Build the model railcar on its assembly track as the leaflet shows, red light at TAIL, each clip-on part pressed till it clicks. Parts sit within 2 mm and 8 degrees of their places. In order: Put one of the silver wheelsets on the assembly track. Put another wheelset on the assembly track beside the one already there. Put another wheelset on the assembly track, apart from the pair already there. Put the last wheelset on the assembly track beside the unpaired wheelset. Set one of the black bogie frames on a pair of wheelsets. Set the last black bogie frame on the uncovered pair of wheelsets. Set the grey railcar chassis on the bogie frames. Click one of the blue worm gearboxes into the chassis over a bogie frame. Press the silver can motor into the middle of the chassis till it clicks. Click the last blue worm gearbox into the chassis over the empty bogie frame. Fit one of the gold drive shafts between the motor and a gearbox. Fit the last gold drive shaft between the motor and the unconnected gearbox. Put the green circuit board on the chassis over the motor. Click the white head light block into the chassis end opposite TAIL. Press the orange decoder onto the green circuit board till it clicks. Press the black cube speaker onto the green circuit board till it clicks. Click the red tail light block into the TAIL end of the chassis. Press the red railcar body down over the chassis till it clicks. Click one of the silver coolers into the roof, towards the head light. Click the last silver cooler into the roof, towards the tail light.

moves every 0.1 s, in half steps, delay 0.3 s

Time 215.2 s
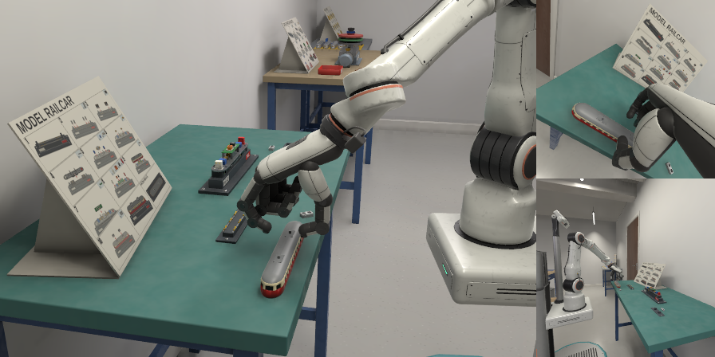C520 R508609482500600500403500524028t523532655i523601656m509562605r486557594l469555584e617501536

R502524502
R500518502
R500514502
R500508502
R502504502
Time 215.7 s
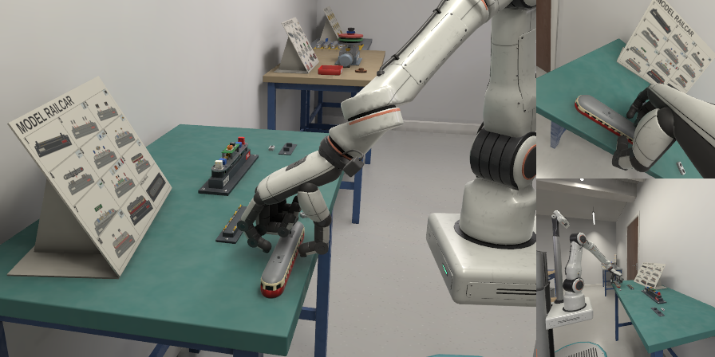C520 R508618482500600500403500524028t523532655i523601656m509562605r486557594l469555584e613502533

hold
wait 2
Rt501507500i501495500
hold
Ri501495500
Rt500503500i500495500
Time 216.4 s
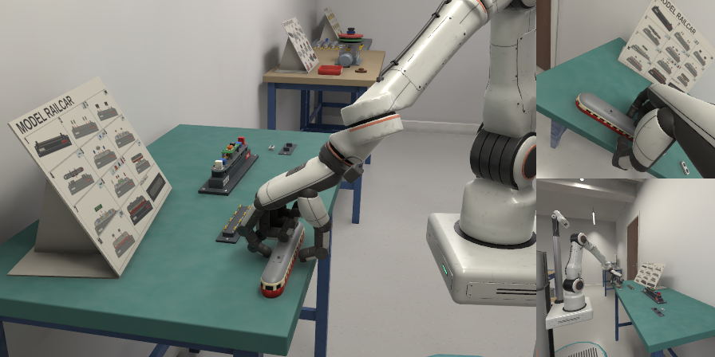C520 R508619482500600500403500524028t523532655i523601656m509562605r486557594l469555584e612502533

Rt499497500i500495500
Rt500499499i500499499
R500500502t500503498i501496498m500500497r500500497l501501498
Rt501509497i501493496m500499495r500500496l501501496
R500494502t501510497i501492497r500500496
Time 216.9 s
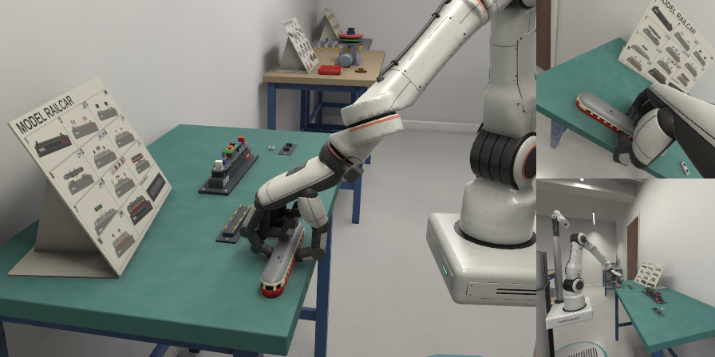C520 R508619482500600500403500524019t524537655i524594657m509562605r486557594l469555584e612502533

R500488502t501511497i501490497m500500495r500500496l501501496
R499474506m500500495r500500496l501501497
R498456516r500500496l501501497
R492444537i502490496m500500496r500501496l500501497
R483442566m500500496r500501496l500501497
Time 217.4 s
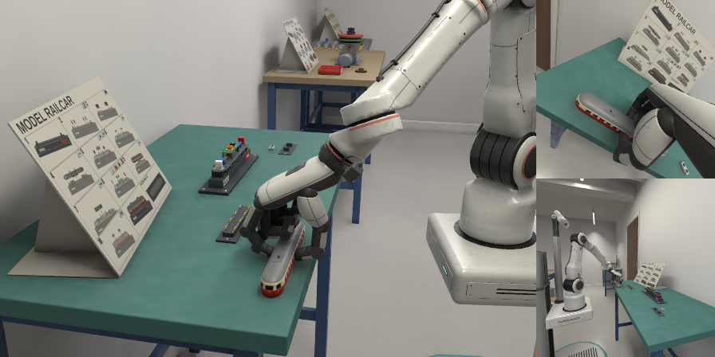C520 R508618482500600500403500524016t524539654i524593656m509561599r486557588l470557580e613502533

R478448587500498500500
R477458597m500501496r499501496l500501497
R475466603
R474472606
R474476606m500502498r500502499l500501499
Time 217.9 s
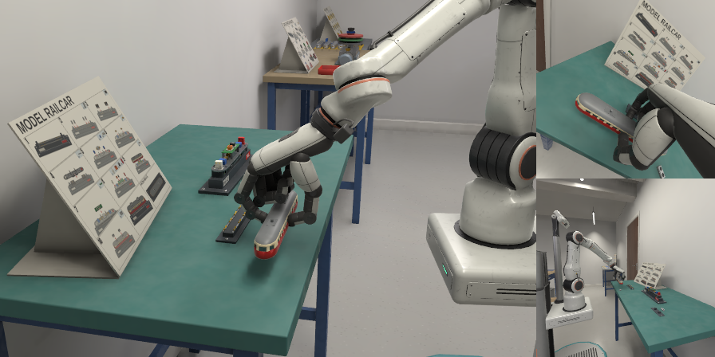C520 R504605497500600500403500523016t524539654i525593656m509561593r486558583l470558575e622501541

R474480606
R474482608
R474484608r499502499
R474488606
R476490605
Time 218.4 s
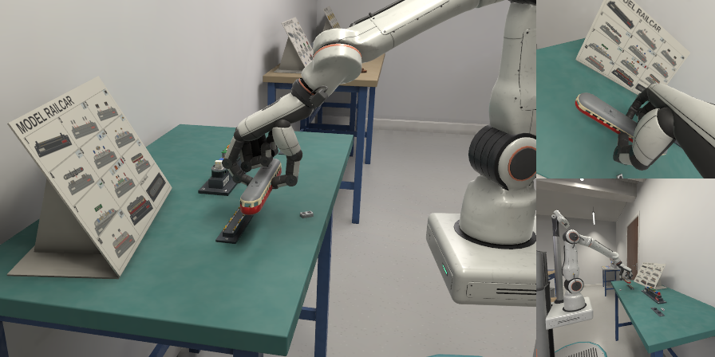C520 R497599522500600499403501523017t524539654i525593656m509564589r486560580l469560573e625501543

R476490605
R476492605
R474494606
R474494606
R474496608
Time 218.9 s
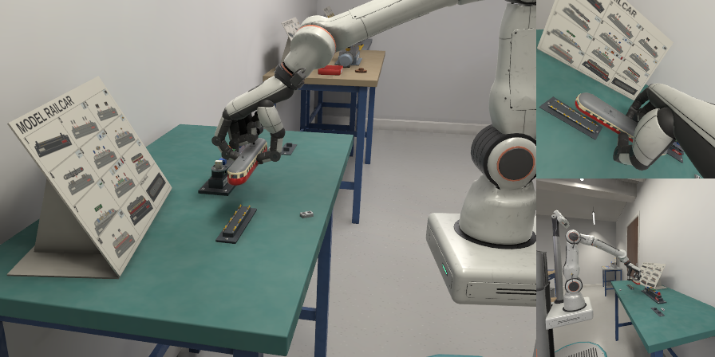C520 R490597551500600499403501523018t524539654i525593656m509564589r485561579l469560572e621501543

R474498606502500500500
R475500603
R479502595502500502500
R481502583
R487504560
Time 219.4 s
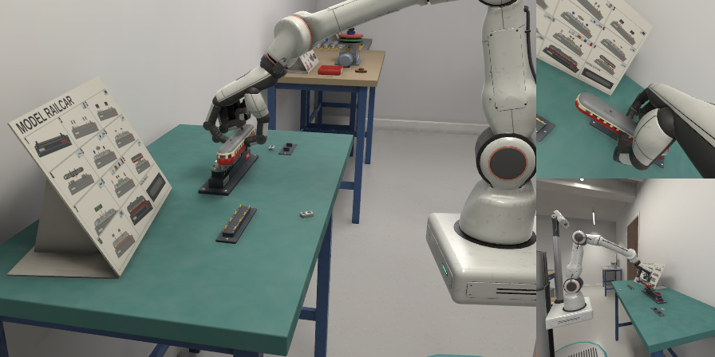C520 R482596580501600499402501522018t524539654i525593656m509564589r485561579l469560572e609502548

R494504533
R499500510
hold
R502496498
hold
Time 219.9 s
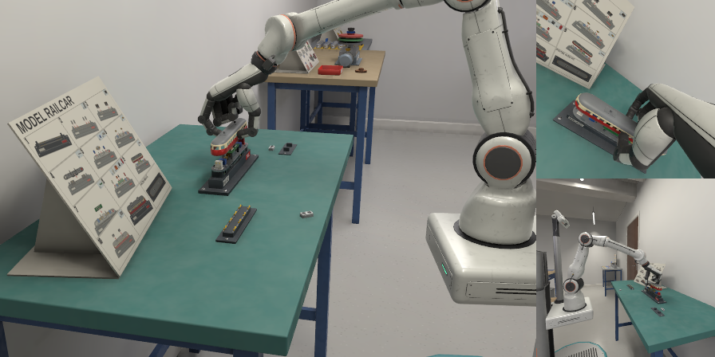C520 R477598599500600499402501522018t524539654i525593656m509564589r485561579l469560572e600505555

hold
hold
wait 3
R502514498
R504530498500502500500
R504534498
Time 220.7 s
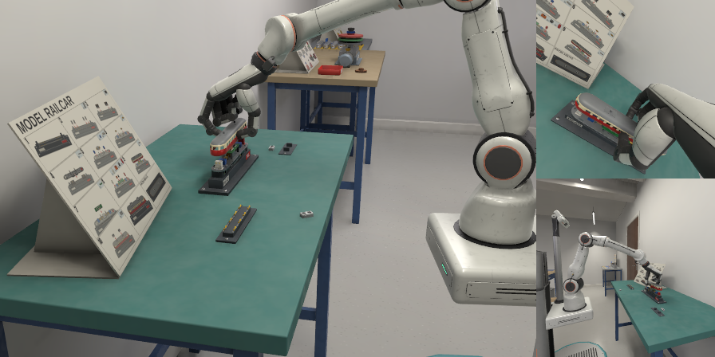C520 R477598599500600500402500522018t524539654i525593656m509564589r485561579l469560572e600505554

R502522500
R502516500
R502510500
R502508500
R502504500
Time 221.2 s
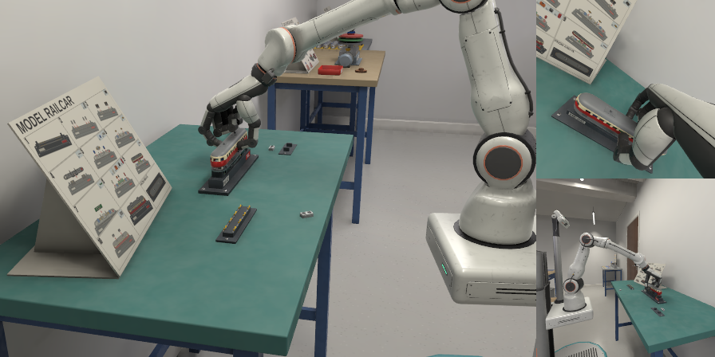C520 R477605599500600500403500523018t524539654i525593656m509564589r485561579l469560572e598506555

hold
hold
hold
hold
hold
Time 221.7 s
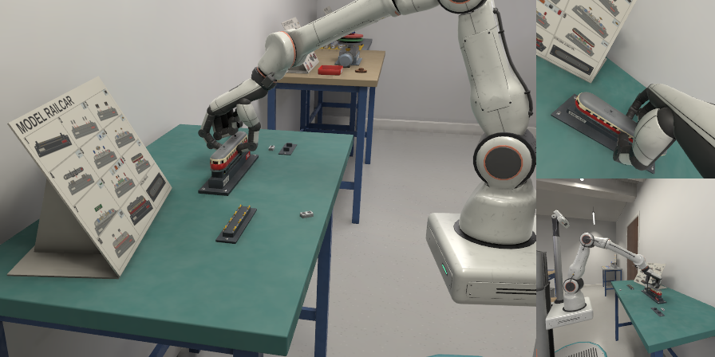C520 R477607599500600500403500523018t524539654i525593656m509564589r485561579l469560572e598506555

Rt502516494i502485493m500500501l501499500
R504506500t503522492i504479490
R506512499
R506516501t503523492i504478490
R506524499m500500499
R508528499
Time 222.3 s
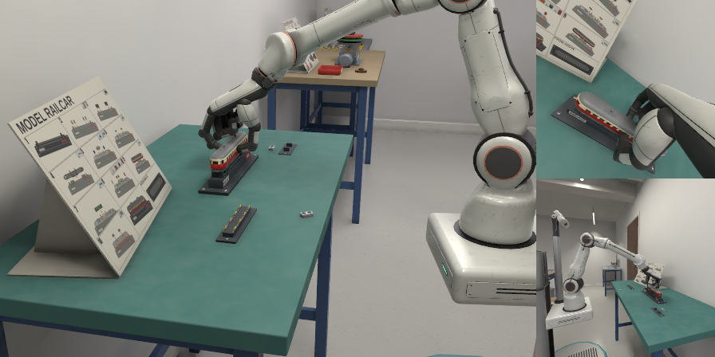C520 R477607599499600500403499523017t525540654i525593656m509564590r485561579l469559572e598506555

R508532501500500498500
R508534501
R508536501
hold
hold
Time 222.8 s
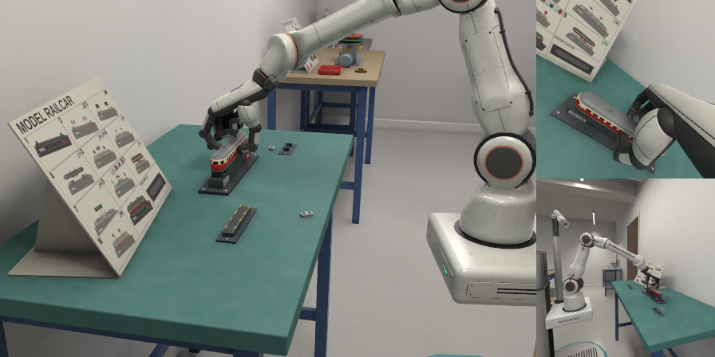C520 R477607599499600501403499523017t525540653i525593655m509564589r485561579l469559572e598506555

R506524499
R504514500
R502508500
R502504500
R502502500
Rt501518494i503483493
